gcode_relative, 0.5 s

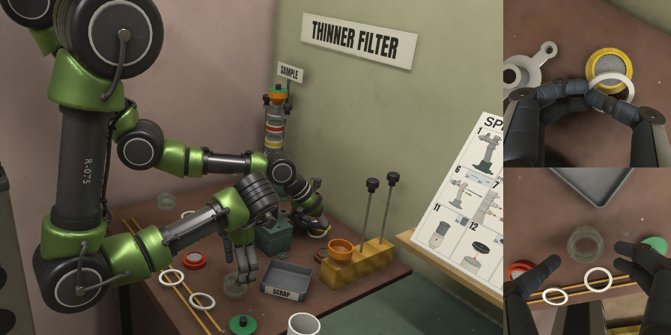R 349 -159 61, 0 0 -100, -17 -99 0, 64, tips 0 -41 140, 12 40 141, -12 40 141. L 664 -45 16, 39 25 -88, 40 -91 -8, 0, tips 0 6 129, 12 -7 131, -12 -4 130. Base. Camera -112 -847 695, 52 74 -42, 83 -56 5

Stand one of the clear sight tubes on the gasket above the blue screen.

T1 G91 G1 X0.0 Y0.0 Z0.0 A0.0 B0.0 C0.0 S63.3
T2 G91 G1 X-4.2 Y-2.3 Z18.2
T2 M100 (thumb) 0.0 3.1 2.3
T2 M100 (index) 0.0 -1.9 1.8
T2 M100 (middle) 0.0 -3.3 1.3
